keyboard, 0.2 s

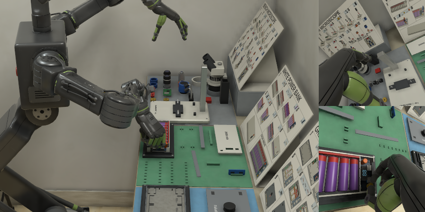R -23 932 1638, -16 98 10, 84 19 -51, 1, tips 17 34 106, 19 55 108, 7 44 64, -10 41 58, -21 41 52. L 42 626 1947, 0 100 0, -98 0 -17, 96, tips 15 12 123, 21 -106 124, 4 -106 125, -13 -107 122, -28 -104 102. Base. Camera 1743, 0 43 90, 100 -1 0

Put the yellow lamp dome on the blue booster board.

R> a1 f1 x1
